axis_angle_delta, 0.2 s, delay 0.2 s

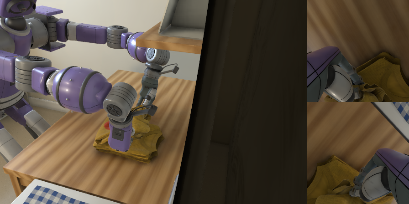R 654 -119 96, -22 82 -53, -3 -55 -83, 0, tips 17 40 125, 22 52 126, 8 50 126, -13 48 122. L 629 41 93, 4 -85 -52, 26 -49 83, 0, tips 9 -37 123, 21 -47 125, 5 -54 127, -13 -48 122. Base. Camera 965 -698 592, -33 81 -49, 92 39 3

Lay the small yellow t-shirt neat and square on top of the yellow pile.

right position: 0.2 0.0 -0.5; rotation: 0.09 -0.99 -0.08 0.5; thumb: 0.2 3.9 -2.2; index: -0.3 -2.5 -1.2; middle: -0.3 -1.1 -0.6; ring: 0.0 0.0 0.0
left position: 0.2 0.0 -0.5; rotation: 0.10 -1.00 0.01 0.5; gripper: 0.0; thumb: 1.2 -3.6 -1.9; index: -0.3 2.1 -1.1; middle: 0.0 1.4 -0.8; ring: 0.0 0.1 -0.1
base: 0.0 0.0 0.0
